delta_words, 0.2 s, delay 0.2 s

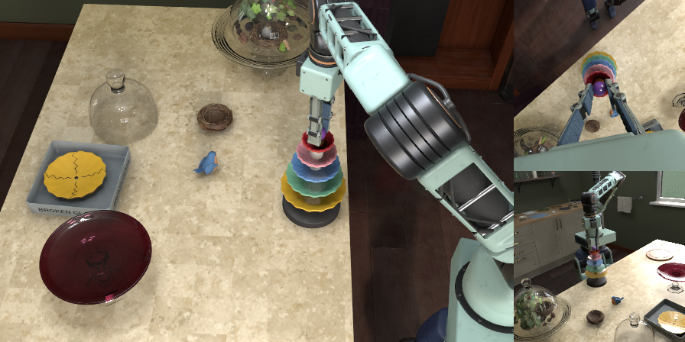R 118 895 860, 0 100 0, -46 0 -89, 29. Base. Camera 1143, 0 77 64, 100 0 0

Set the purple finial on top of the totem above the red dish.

R left 1 up 1 away 1 cw 16 close 6 B500500500
